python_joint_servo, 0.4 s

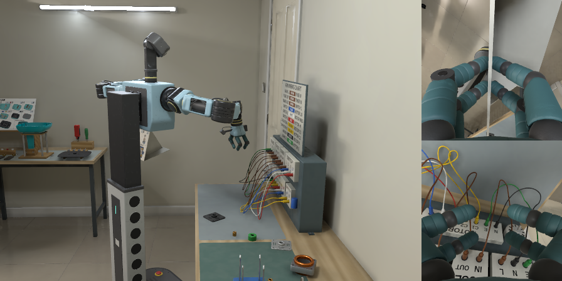R joints 35 85 -43 132 -106 83 153, 377 -317 271, 14 -4 -99, 29 96 1, 31, tips 19 -24 109, 19 24 109, -19 24 109, -19 -24 109. L joints 91 111 -83 113 -87 112 2, 247 519 360, -25 0 -97, 97 0 -25, 0, tips 18 4 129, 19 -8 129, -19 -9 130, -19 3 129. Torso joints 844. Base. Camera -857 -1709 713, 59 78 -21, 80 -60 1
right.servo_j([0.605, 1.485, -0.744, 2.312, -1.846, 1.443, 2.677])
right.gripper.move(0.031)
right.move_thumb(0.019, -0.024, 0.109)
right.move_index(0.019, 0.024, 0.109)
right.move_middle(-0.019, 0.024, 0.109)
right.move_ring(-0.019, -0.024, 0.109)
left.servo_j([1.588, 1.938, -1.453, 1.973, -1.510, 1.949, 0.037])
left.gripper.move(0.000)
left.move_thumb(0.018, 0.004, 0.129)
left.move_index(0.019, -0.008, 0.129)
left.move_middle(-0.019, -0.009, 0.130)
left.move_ring(-0.019, 0.003, 0.129)
torso.move(0.844)
base.move(0.000, 0.000, 0.000)

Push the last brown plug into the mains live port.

right.servo_j([0.714, 2.232, -1.113, 2.443, -1.471, 0.857, 1.732])
right.move_index(0.019, 0.023, 0.109)
right.move_middle(-0.019, 0.023, 0.109)
left.servo_j([1.587, 1.934, -1.453, 1.975, -1.513, 1.950, 0.042])
left.move_thumb(0.018, -0.014, 0.119)
left.move_index(0.019, 0.025, 0.101)
left.move_middle(-0.019, 0.029, 0.099)
left.move_ring(-0.019, -0.030, 0.103)
torso.move(0.845)
